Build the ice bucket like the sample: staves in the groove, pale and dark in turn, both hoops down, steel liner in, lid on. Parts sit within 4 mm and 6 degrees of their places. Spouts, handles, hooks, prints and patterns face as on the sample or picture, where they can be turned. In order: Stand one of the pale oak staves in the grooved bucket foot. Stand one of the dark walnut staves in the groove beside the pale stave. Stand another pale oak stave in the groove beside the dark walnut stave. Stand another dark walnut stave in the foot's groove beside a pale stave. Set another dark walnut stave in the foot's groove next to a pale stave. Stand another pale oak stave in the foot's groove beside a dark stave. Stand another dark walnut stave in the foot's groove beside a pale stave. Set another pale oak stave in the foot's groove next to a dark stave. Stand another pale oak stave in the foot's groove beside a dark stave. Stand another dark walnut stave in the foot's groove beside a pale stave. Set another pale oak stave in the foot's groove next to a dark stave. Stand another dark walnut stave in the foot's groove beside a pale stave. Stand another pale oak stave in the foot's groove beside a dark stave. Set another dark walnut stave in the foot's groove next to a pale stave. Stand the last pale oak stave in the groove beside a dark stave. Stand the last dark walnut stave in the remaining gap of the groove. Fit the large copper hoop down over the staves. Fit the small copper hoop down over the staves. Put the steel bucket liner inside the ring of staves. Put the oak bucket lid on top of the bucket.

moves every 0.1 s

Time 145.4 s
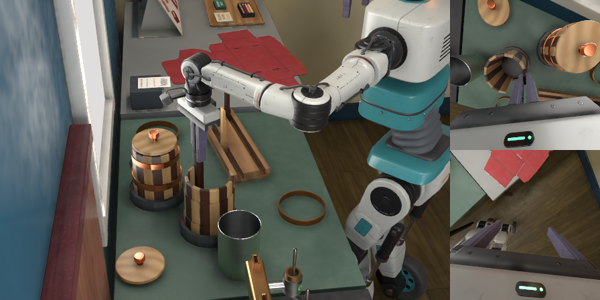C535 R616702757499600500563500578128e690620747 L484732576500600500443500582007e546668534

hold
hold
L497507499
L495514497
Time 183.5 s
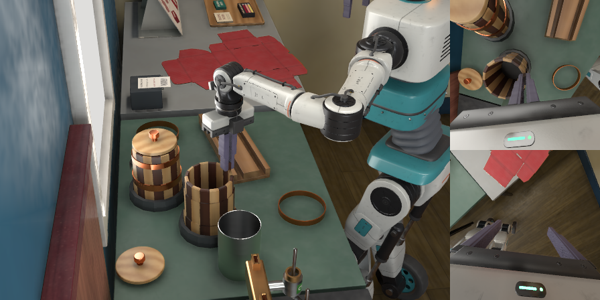C535 R617702757499600500563501578128e690621747 L502736572498600500582502557007e561668525

L502523498e501500499
Le502501499
L502523498
hold
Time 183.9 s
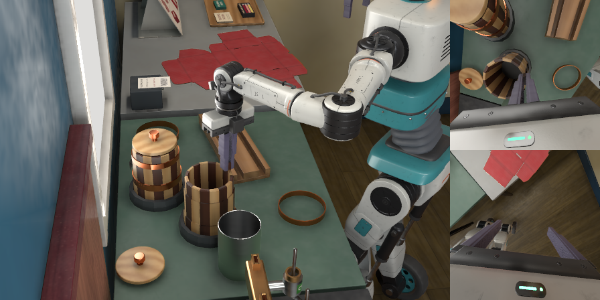C535 R617702757499600500563501578128e690621748 L502736572498600499582502557007e561668526

hold
hold
L502518497
L502513497
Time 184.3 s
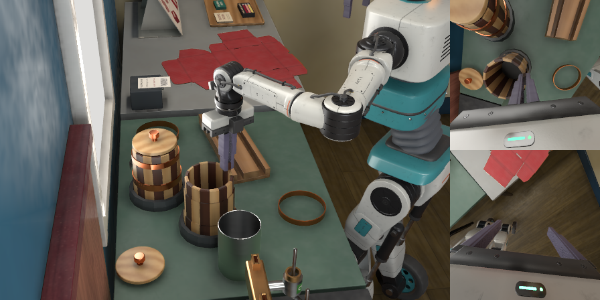C535 R617702757499600500563501578128e690621748 L502736572498600499582502557007e561669526

L502506498
L502498498
L501493499
L500490500
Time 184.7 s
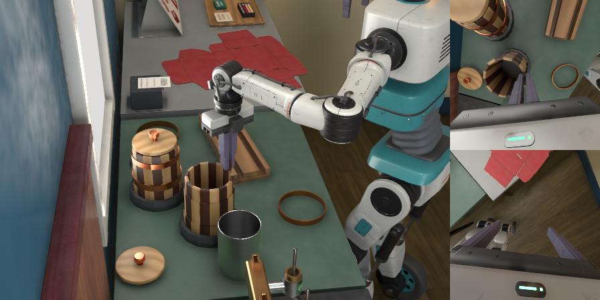C535 R616702757499600500563500578128e690621747 L502734571500600500582500557007e562669525

L501493500
hold
hold
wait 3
L500501501
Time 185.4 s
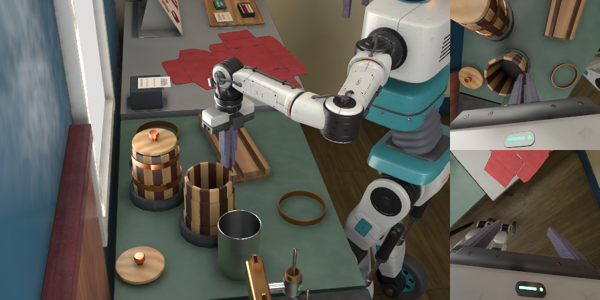C535 R616702757499600500563500578128e690621747 L502733571500600500582500557007e562668525

hold
hold
hold
L500506500
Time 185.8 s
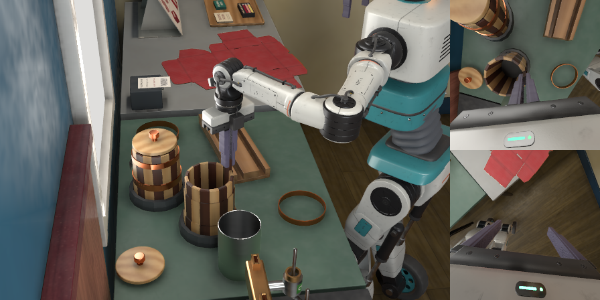C535 R616702757499600500563500578128e690621747 L502733572500600500582500557007e562668525

L500511499
L500511499500499500500
L500509500
L500513500
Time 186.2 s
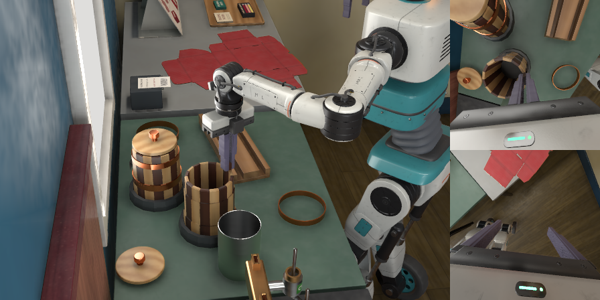C535 R617702757499600500563501578128e690621747 L502736572499600500582501558007e562668525

L501517499
L502521498
L502523498
hold
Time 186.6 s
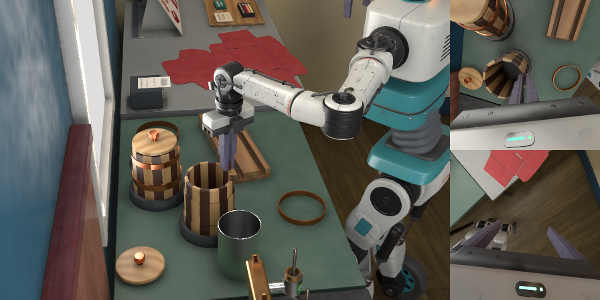C535 R617702757499600500563501578128e690621748 L502736572498600499582502558007e561668526

hold
hold
hold
L502519498
L502515498
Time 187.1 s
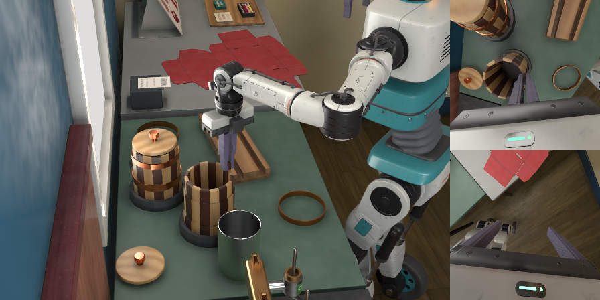C535 R617702757499600500563501578128e690621748 L502736572498600499582502558007e561668526

L502509498e504503497
L503502498e503503499
L502495498e502501500
L500489500e500500500
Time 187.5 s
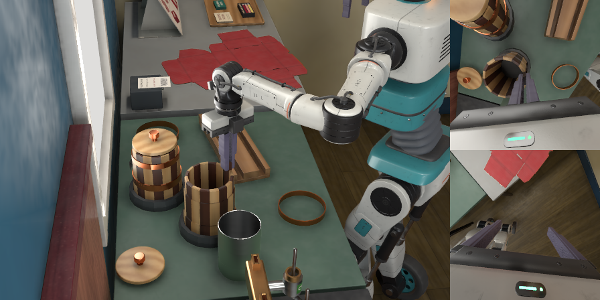C535 R616702757499600500563500578128e690621747 L502734571500600500582500558007e562669525

L501487500
L500490500
L500495500
hold
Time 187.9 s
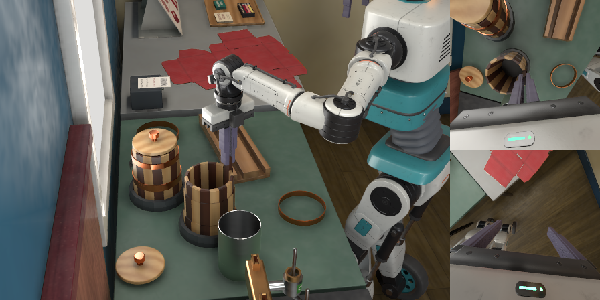C535 R616702757499600500563500578128e690621747 L502731571500600500582500558007e562669525

hold
L500510500
L500519500
L500517500
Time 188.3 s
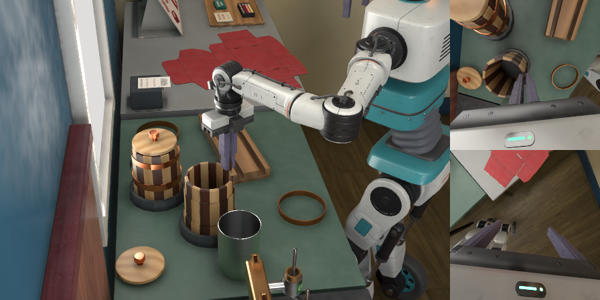C535 R616702757499600500563500578128e690621748 L502736571500600500582500558007e562669525

L500511500
L501512499
L501517499
L499512500
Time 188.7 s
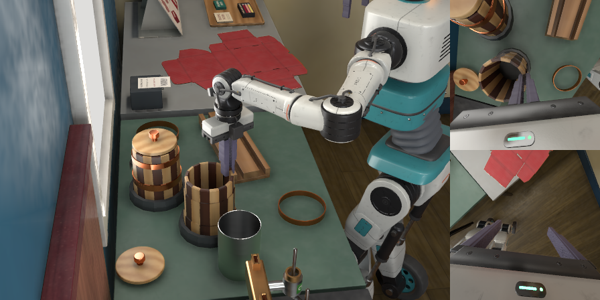C535 R616702757499600500563500578128e690621748 L502740571500600500582500558007e562668525

L500507500
hold
L500501500500501500500
hold
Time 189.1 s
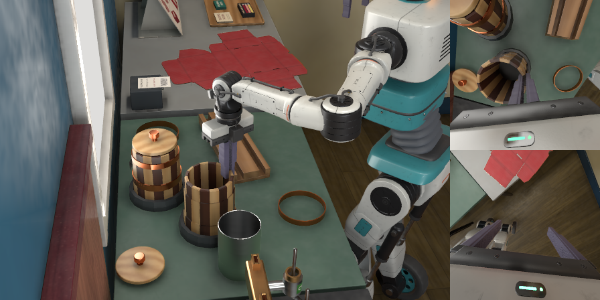C535 R616702757499600500563500578128e690621748 L502742571500600500582500557007e561668525

hold
L500500500500500500523
hold
hold
hold
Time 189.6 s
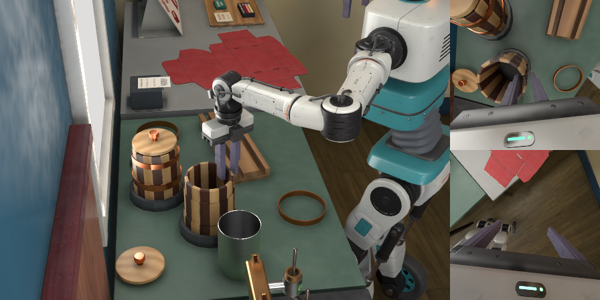C535 R616702757499600500563500578128e690621748 L502742571500600500582500557030e561668525

hold
hold
L500498500
L500493500
L500483500
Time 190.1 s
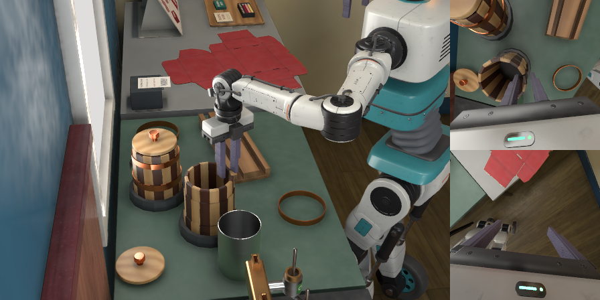C535 R616702757499600500563500578128e690621748 L502739571500600500582500557030e562668525

L501472501
L510472507e502503499
L523481517e506504498
L531493522e506502498
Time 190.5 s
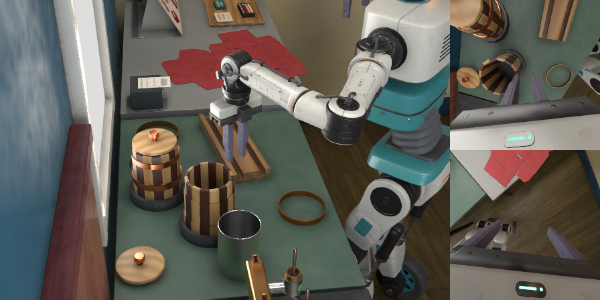C535 R616702757499600500563500578128e690621747 L509729576499600500582500557030e563669525

L530506522e506501498
L524512518
L515509511
L508505506
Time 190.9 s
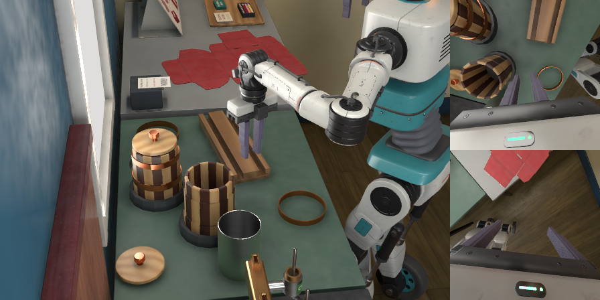C535 R616702757499600500563500578128e690621748 L518733583499600500582500557030e565669524

hold
hold
L500500500
hold
B501500503
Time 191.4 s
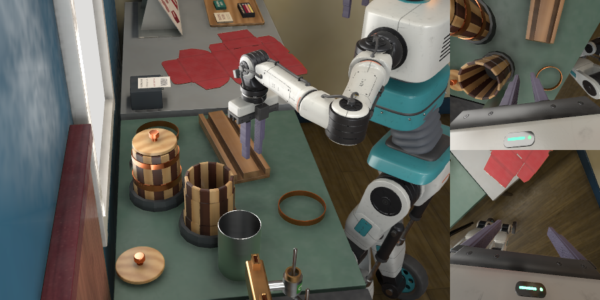C535 R616702757499600500563500578128e690621748 L519733583500600500582500557030e565669524

B505500513
B511500527
R498500500 B517501541
L499500499 B522501552
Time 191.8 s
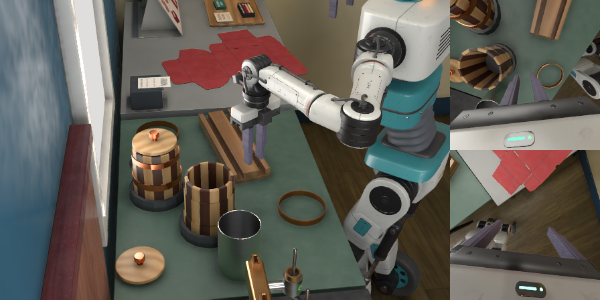C535 R600702757499600500555501584128e678621754 L520733575500600500576500565030e570669521

B526501561
B529502568
R499501500 L500501500 B530502572
B530502572
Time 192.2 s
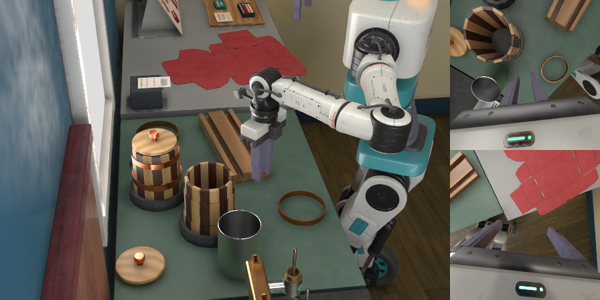C535 R564702753500600500536500593128e642621765 L524733557500600500561500579030e585669516

B529502570
B527502565
B524501558
B520501548
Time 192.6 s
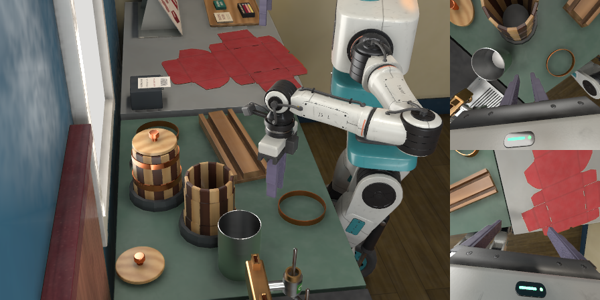C535 R533702742500600500517500598128e605620769 L532733543500600500545500590030e600669514

B515501536
L500499501 B509500522
R502499501 B504500509
L500499501
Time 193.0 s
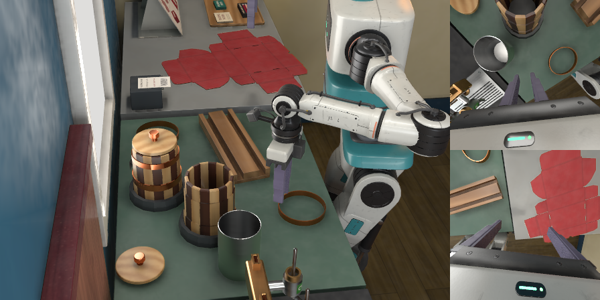C535 R524702738500600500512500599128e592620769 L534733539500600500539500592030e605669513

hold
hold
hold
hold
R500504500e500504500 L500504500e500504500
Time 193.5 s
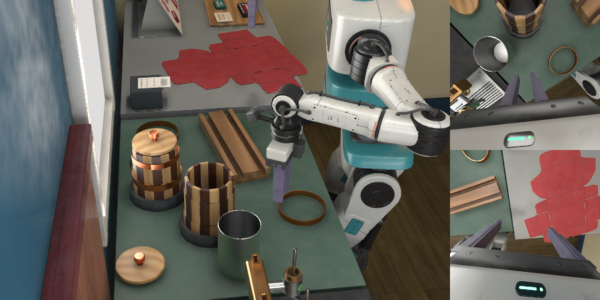C535 R525702738499600500512500599128e592621769 L534733539500600500539500592030e605669513

R500511500e500511500 L500511500e500511500
R500519500e500518500 L500518500e500518500
R500524500e499522500 L500524500e500520500
R500526500e499523501 L500526500e500521500
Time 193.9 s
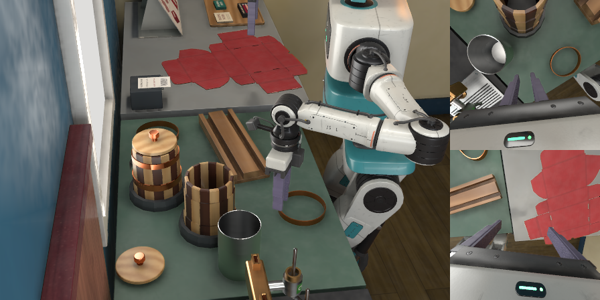C535 R525710738500600500512500599128e592628769 L534741539500600500539500592030e605676513

R500523500e499521501 L500523500e500521500
R500519500e500519500 L500519500e500519500
R500518500e500519500 L500518500e500519500
R500519500e500519500 L500519500e500519500
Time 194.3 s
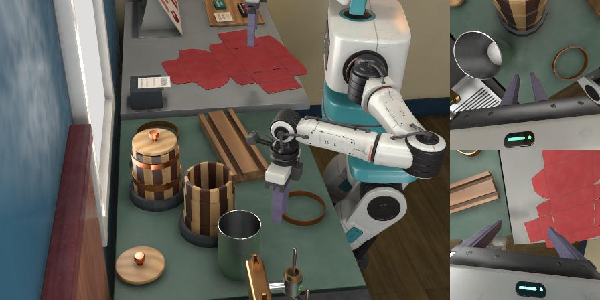C535 R525719738500600500512500599128e592637770 L534750539500600500539500592030e605685513

R499519500e500519500 L500519500e500519500
R500519500e500519499 L500519500e500519500
R500517500e501519499 L500517500e500520500
R500512500e502518499 L500512500e500521500
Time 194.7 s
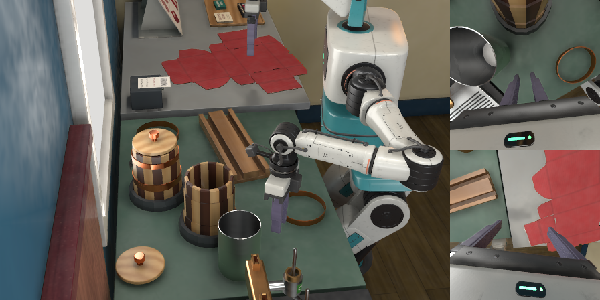C535 R525728738499600500512500599128e592645769 L534759539500600500539500592030e605693513

L500505500
hold
hold
hold
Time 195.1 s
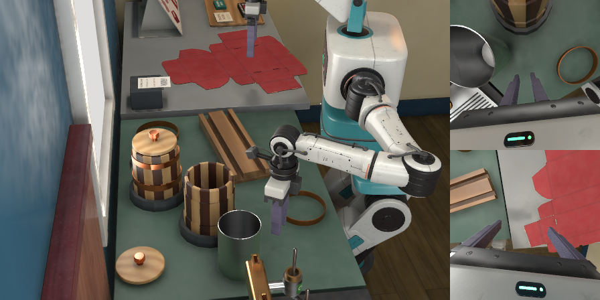C535 R525729738499600500512500599128e592648769 L534760539500600500539500592030e605696513

hold
R500501500
R500501501500501500500
R499500503499503501500
R499499507498506501500
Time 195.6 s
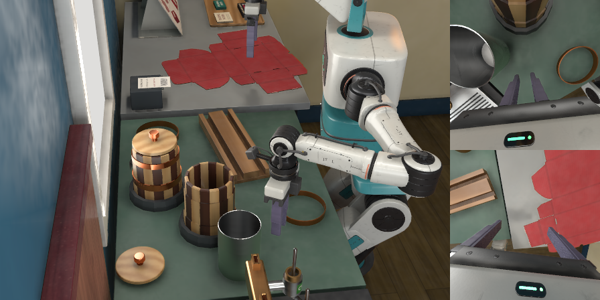C535 R525729739499600500513501599128e593648770 L534760539500600500539500592030e605696513

R499498511497509502500
R498498514496512503500
R498498516495515503500e515508508
R498499519493517503500e517510508
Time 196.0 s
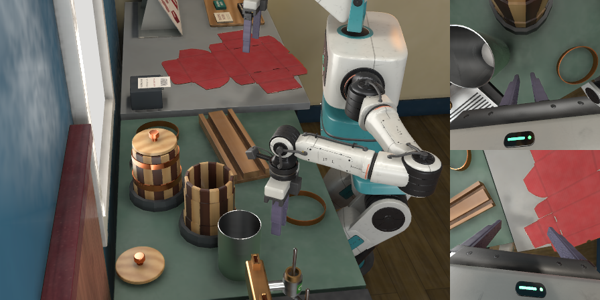C535 R524728745494600493531508595128e598652773 L534760539500600500539500592030e605696513

R497500521492519503500e519515511
R498502522490521503500e519520513
R498505522489523503500e520523513
R497508520487524502500
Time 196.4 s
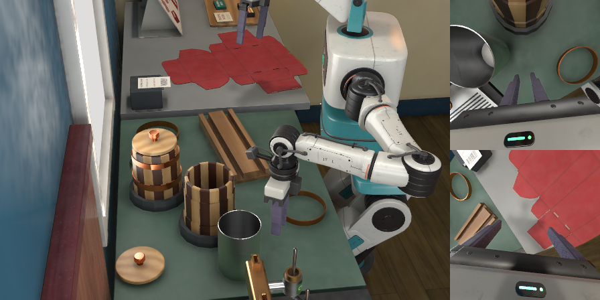C535 R523729753487598483555522581128e607660778 L534760539500600500539500592030e605696513

R497511518486524501500
R496515515484524500500
R493519509482524499500e509539512
R490523503481523497500e504542511
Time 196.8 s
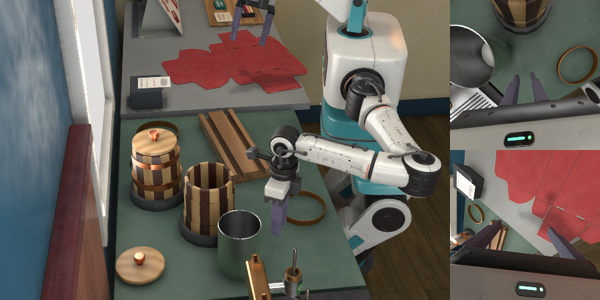C535 R521735760475590464581540543128e613676784 L534760539500600500539500592030e605696513

R487525497480521495500e499541508
R484527489480519494500e492543507
R480527480480516492500
R476526472481514491500e478540502
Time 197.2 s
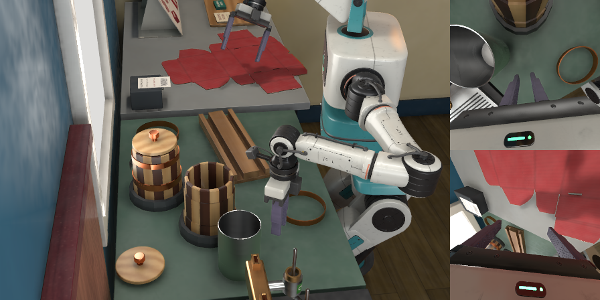C535 R514747756469578445592539504128e609695787 L534760539500600500539500592030e605696513

R475527465482511489500e472536498
R472522458484509488500e465531495
R471519452486507487500e460523493
R472516448489504487500e457518490
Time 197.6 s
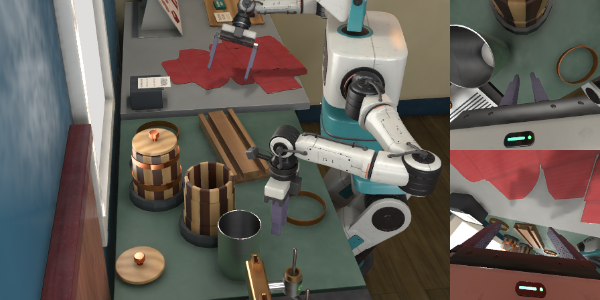C535 R501757737474567431597519483128e594709785 L534760539500600500539500592030e605696513

R474512446493502487500e454512487
R476510446496501486500e453505484
R477507448499501487500e453497482
R480505452503501488500e455490480
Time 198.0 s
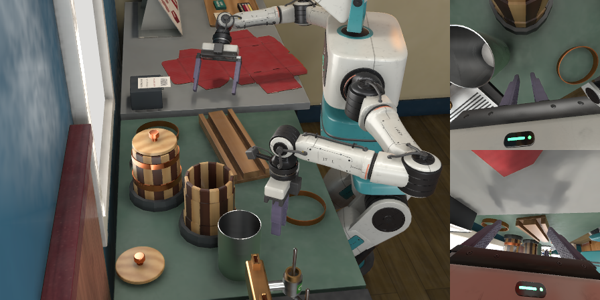C535 R490761713487566426598497480128e573712778 L534760539500600500539500592030e605696513

R482504457506501489500e457485478
R483503463509501491500e461480477 L500501500
R484501470511502492500e465477476
R484499477512503494500e468473475
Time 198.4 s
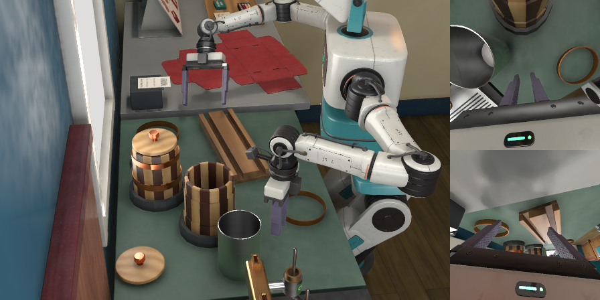C535 R482763697497576435596484477128e554704768 L534760539500600500539500592030e605696513

R484498484513503496500e473470476
R484496490514504498500e478469476
R484494495514505499500e481470476
R484492499513506500500e485473478
